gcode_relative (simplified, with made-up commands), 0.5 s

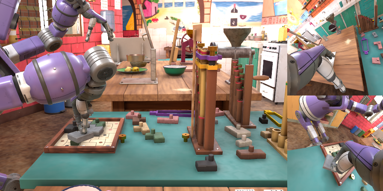R 341 -452 854, 0 0 -100, -11 99 0, 3, tips 15 33 124, 16 57 126, 7 45 62, -10 43 56. L 580 49 1094, 0 0 -100, -100 0 0, 96, tips 15 12 123, 21 -106 124, 4 -106 125, -13 -107 122. Base. Camera 137 -1226 1128, 45 86 -22, 88 -47 -1

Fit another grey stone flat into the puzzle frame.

T1 G91 G1 X67.4 Y27.1 Z-4.4 A0.0 B0.1 C34.1 S0.0
